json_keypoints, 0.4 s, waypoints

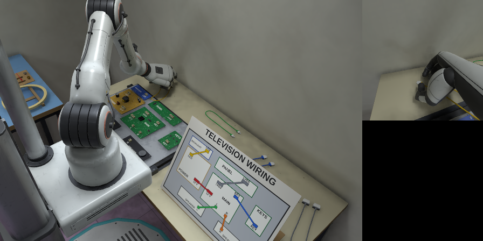R 640 463 17, 28 42 -86, 84 -54 1, 13, tips 24 42 155, 25 91 157, 9 62 105, -14 57 93, -30 56 84. Base. Camera -142 -636 967, 47 57 -67, 77 -64 0
{"arm": {"points": [607.0, 412.6, 120.7, 626.8, 472.3, 17.1, 654.2, 454.6, 17.3], "thumb": [24.2, 42.4, 154.6], "index": [24.6, 90.9, 156.7], "middle": [8.7, 61.8, 104.8], "ring": [-14.3, 57.4, 93.5], "little": [-30.4, 55.8, 84.2]}, "base": [0.0, 0.0, 0.000]}

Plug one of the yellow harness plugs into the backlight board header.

{"arm": {"points": [607.2, 413.3, 116.2, 627.4, 473.4, 13.0, 655.1, 455.5, 13.3], "thumb": [24.0, 41.8, 154.6], "index": [24.5, 90.3, 156.8], "middle": [8.5, 61.7, 105.0], "ring": [-14.4, 57.4, 93.3], "little": [-30.6, 56.2, 83.4]}, "base": [-0.3, 0.0, 0.000]}
